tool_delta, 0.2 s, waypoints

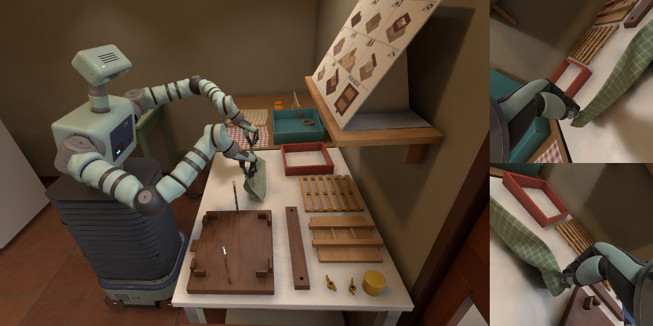R -29 559 774, 1 100 0, 100 -1 3, 0, tips 12 30 106, 16 40 105, 4 41 106. L -15 560 1003, 1 100 0, -99 1 16, 0, tips 10 -35 105, 16 -44 106, 3 -42 106. Base. Camera 1455, -4 55 84, 100 8 0

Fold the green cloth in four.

R504462527501500500500t502521492i500490495m500494497 L503537525500500502501t504482493i500513495m501505497 B500500500
